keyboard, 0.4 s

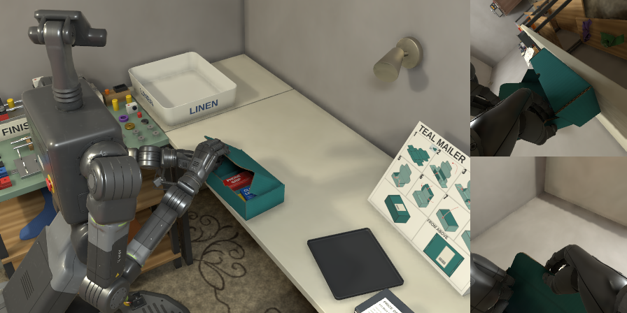R -71 943 1281, 58 33 75, 13 -94 31, 0, tips 16 48 122, 21 62 125, 4 58 125, -13 56 122, -28 58 110. L -81 1039 1385, 80 2 60, -60 -6 80, 14, tips 15 -32 124, 21 -62 125, 4 -61 125, -12 -61 121, -28 -64 110. Base. Camera 1894, -1 60 80, 100 2 0

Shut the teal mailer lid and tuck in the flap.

R> thumb -1 0 -1 index 1 -2 -1 middle 1 -2 -2 ring 1 -5 -2 L> x1
